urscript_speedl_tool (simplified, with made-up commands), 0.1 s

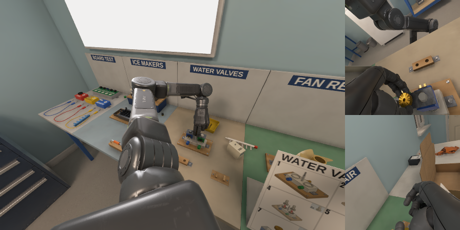R 552 246 146, 27 57 77, 94 0 -33, 19, tips 17 23 106, 17 71 108, 6 43 74, -10 40 66, -21 39 59. L 117 475 450, 0 100 0, 18 0 98, 20, tips 17 -29 125, 25 -64 126, 6 -64 125, -10 -43 56, -22 -42 51. Base. Head 72 38. Camera 580, -2 62 78, 100 4 0

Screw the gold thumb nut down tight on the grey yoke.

right: speedl(in_tool([0.000, 0.000, 0.000, 0.00, 0.00, 0.00]), a=5)
right: rq_move(203)
right: set_thumb([0.000, 0.000, 0.000])
right: set_index([0.000, 0.000, 0.000])
right: set_middle([0.000, 0.000, 0.000])
right: set_ring([0.000, 0.000, 0.000])
right: set_little([0.000, 0.000, 0.000])
left: speedl(in_tool([-0.002, -0.001, -0.003, 0.02, 0.03, -0.53]), a=5)
left: rq_move(198)
left: set_thumb([0.000, 0.000, 0.000])
left: set_index([0.001, -0.009, 0.001])
left: set_middle([-0.004, -0.013, 0.002])
left: set_ring([0.000, 0.000, 0.000])
left: set_little([0.000, 0.000, 0.000])
set_base([0.000, 0.000, 0.00])
set_head([0.00, 0.00])
